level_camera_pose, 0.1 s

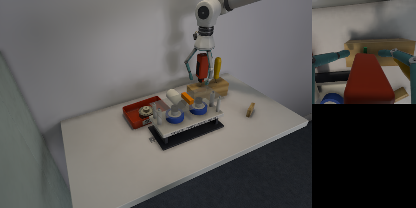R 188 473 853, 0 100 0, 98 0 -18, 73, tips 0 -43 199, 37 22 200, -37 21 200. Base. Camera 586, -3 58 81, 100 4 0
R547618463500600500598500482073t500500500i500500500m500500500 B500500500

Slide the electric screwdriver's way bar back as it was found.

R547612463500600500598500482079t500497500i503501499m497502500
